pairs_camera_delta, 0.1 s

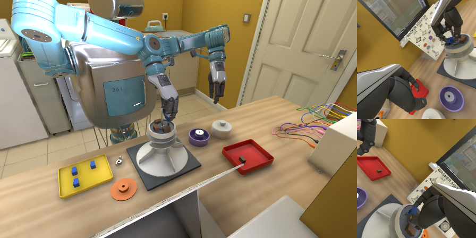R -35 -14 613, -5 83 55, 53 49 -69, 8, tips 15 31 124, 16 65 125, 7 45 63. L 139 -84 709, -5 83 56, -19 -55 81, 18, tips 15 -24 124, 15 -70 126, 6 -44 74. Base. Camera 1328, 4 -83 -56

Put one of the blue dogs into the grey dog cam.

R: position x=+0 y=+2 z=+2 grip=-8 thumb thumb_x=+2 thumb_y=+14 thumb_z=-5 index index_x=+2 index_y=-14 index_z=-4 middle middle_x=+0 middle_y=+0 middle_z=+0 | L: position x=+0 y=+0 z=+0 grip=-1 thumb thumb_x=+0 thumb_y=+0 thumb_z=+0 index index_x=+0 index_y=+0 index_z=+0 middle middle_x=+0 middle_y=+0 middle_z=+0 | base forward=+0 left=+0 turn_left=+0.0
